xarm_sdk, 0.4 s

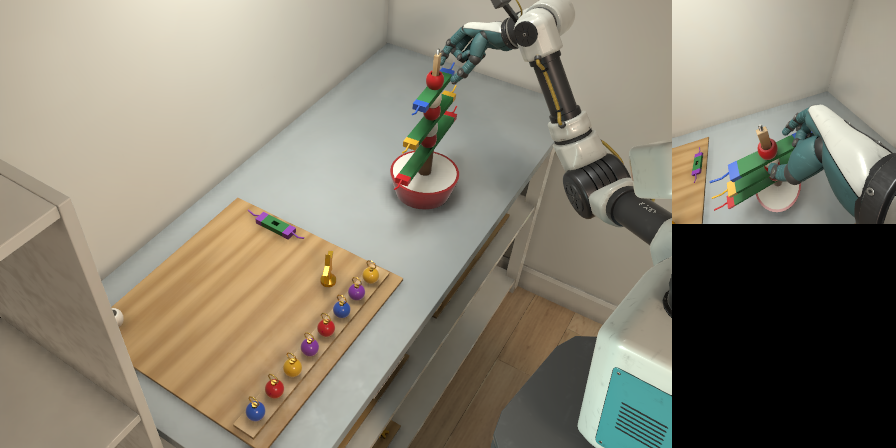R 654 -402 324, 32 53 -79, 86 -51 1, 34, tips 15 13 124, 15 80 126, 6 44 74, -10 40 66, -21 39 59. Base. Camera -2 634 1074, 49 -52 -70, -73 -68 0
arm.set_servo_cartesian([654.3, -402.4, 323.6, 179.1, -38.2, 59.9])
arm.set_gripper_position(297)
arm.move_thumb(15.0, 13.2, 124.4)
arm.move_index(15.1, 79.6, 125.5)
arm.move_middle(5.9, 43.9, 73.7)
arm.move_ring(-9.6, 39.9, 65.9)
arm.move_little(-21.3, 38.9, 59.4)
base.move(0.0, 0.0, 0.0)

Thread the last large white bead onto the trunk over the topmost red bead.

arm.set_servo_cartesian([646.4, -416.2, 377.8, 178.7, -35.5, 56.2])
arm.set_gripper_position(298)
arm.move_thumb(15.1, 12.7, 124.5)
arm.move_index(15.1, 79.5, 125.6)
arm.move_middle(6.0, 43.9, 73.7)
arm.move_ring(-9.7, 39.9, 65.3)
arm.move_little(-20.8, 39.0, 59.0)
base.move(-0.1, 0.0, 0.0)
